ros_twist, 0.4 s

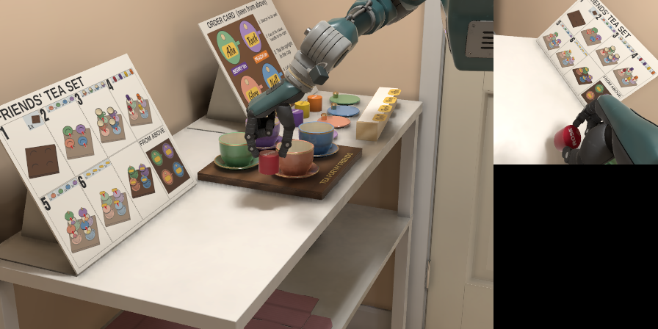R 403 -136 898, 0 0 -100, 99 15 0, 21, tips 15 21 125, 15 70 126, 7 44 67, -10 41 60, -21 40 55. Base. Camera 207 1291 1433, 15 -92 -36, -99 -16 -2

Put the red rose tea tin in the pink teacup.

twist: {linear: {x: -0.051, y: -0.228, z: 0.026}, angular: {x: 0.00, y: 0.00, z: -0.10}}
gripper: {position: 0.006}
thumb: {thumb_x: 0.000, thumb_y: 0.000, thumb_z: 0.000}
index: {index_x: 0.000, index_y: 0.000, index_z: 0.000}
middle: {middle_x: 0.000, middle_y: 0.000, middle_z: 0.000}
ring: {ring_x: 0.000, ring_y: 0.000, ring_z: 0.000}
little: {little_x: 0.000, little_y: 0.000, little_z: 0.000}
cmd_vel: {linear: {x: 0.000, y: 0.000}, angular: {z: 0.000}}
